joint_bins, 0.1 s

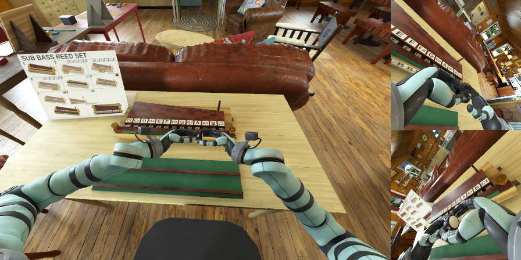R joints 20 29 -29 134 49 -60 132, 410 1 960, 7 100 -3, 87 -7 -48, 47, tips 12 9 104, 20 68 105, 6 69 105. L joints 30 52 -41 135 38 -40 151, 412 26 960, 5 -100 -2, -88 -5 48, 9, tips 12 -28 104, 20 -48 105, 5 -51 105. Torso joints 215. Base. Camera 156 5 1330, 61 4 -79, 6 -100 -1

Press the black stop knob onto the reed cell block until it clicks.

128 128 128 128 128 128 128 135 128 130 128 128 126 128 128 126 128 128 128 128 128 128 128 128 0 128 128 128 128 128 128 128 128 128 128 128 128 128
